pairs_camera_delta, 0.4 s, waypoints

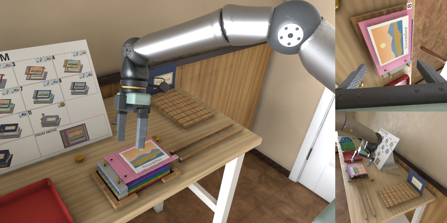R -97 73 708, -8 100 3, 53 7 -85, 110. Camera 536, 6 -84 -53

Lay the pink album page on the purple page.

position x=+0 y=+25 z=-16 rotation rx=+26.9 ry=-4.6 rz=-2.6
